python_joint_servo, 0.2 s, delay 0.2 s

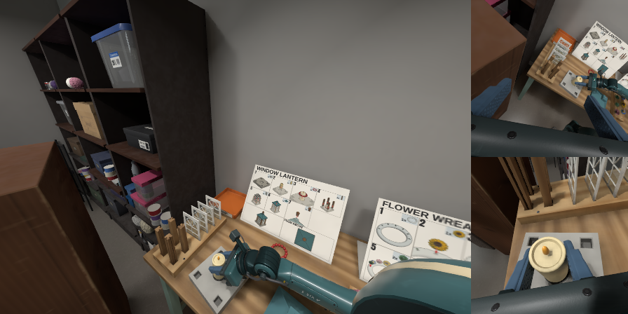R joints 2 39 -29 115 -148 41 3, 461 -144 82, 66 47 -59, 58 -81 0, 43. L joints 63 64 -19 99 -73 91 -5, 471 305 477, 43 -64 -64, -69 -69 22, 110. Torso joints 465. Base. Head -26 23. Camera 112 -41 629, 83 -41 -39, -44 -90 0
right.servo_j([0.043, 0.673, -0.502, 2.009, -2.580, 0.723, 0.050])
right.gripper.move(0.043)
left.servo_j([1.101, 1.120, -0.339, 1.724, -1.277, 1.586, -0.082])
left.gripper.move(0.110)
torso.move(0.465)
base.move(0.000, 0.000, 0.000)
head.move(-0.460, 0.399)

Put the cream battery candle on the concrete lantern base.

right.servo_j([0.038, 0.665, -0.512, 1.978, -2.582, 0.693, 0.035])
right.gripper.move(0.035)
